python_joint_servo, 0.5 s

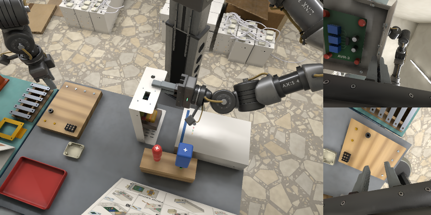R joints 95 14 -115 77 -68 10 4, 589 -153 172, 0 0 -100, -49 -87 0, 34. L joints 60 70 -110 119 24 27 -35, 420 204 259, 33 -94 0, 0 0 100, 3. Torso joints 881. Base. Camera 730 454 794, -41 -30 -86, -60 80 0
right.servo_j([1.659, 0.241, -1.999, 1.349, -1.187, 0.173, 0.070])
right.gripper.move(0.034)
left.servo_j([1.040, 1.222, -1.923, 2.076, 0.413, 0.466, -0.611])
left.gripper.move(0.003)
torso.move(0.881)
base.move(0.000, 0.000, 0.000)

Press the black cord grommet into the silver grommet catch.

right.servo_j([1.659, 0.241, -1.999, 1.350, -1.187, 0.173, 0.071])
left.servo_j([1.041, 1.223, -1.922, 2.076, 0.410, 0.466, -0.603])
left.gripper.move(0.026)
base.move(0.000, 0.000, 0.001)
